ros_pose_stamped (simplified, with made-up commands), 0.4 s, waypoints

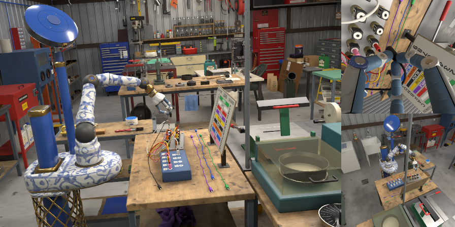R 540 330 1131, 62 -4 -79, 77 -16 61, 7, tips 0 -19 147, 9 0 143, -8 0 142. Base. Camera 471 -1662 1685, 3 96 -27, 100 -6 -7
pose: {position: {x: 0.5402, y: 0.3298, z: 1.1312}, orientation: {x: 0.726, y: 0.605, z: 0.236, w: 0.227}}
gripper: {position: 0.0074}
thumb: {thumb_x: 0.0000, thumb_y: -0.0187, thumb_z: 0.1468}
index: {index_x: 0.0085, index_y: 0.0001, index_z: 0.1427}
middle: {middle_x: -0.0078, middle_y: -0.0002, middle_z: 0.1422}
base: {forward: 0.0000, left: 0.0000, turn_left: 0.000}

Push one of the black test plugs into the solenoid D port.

pose: {position: {x: 0.5780, y: 0.3215, z: 1.0668}, orientation: {x: 0.701, y: 0.624, z: 0.227, w: 0.260}}
gripper: {position: 0.0087}
thumb: {thumb_x: 0.0000, thumb_y: -0.0179, thumb_z: 0.1465}
index: {index_x: -0.0087, index_y: -0.0037, index_z: 0.1320}
middle: {middle_x: 0.0087, middle_y: -0.0031, middle_z: 0.1320}
base: {forward: -0.0001, left: -0.0002, turn_left: -0.001}
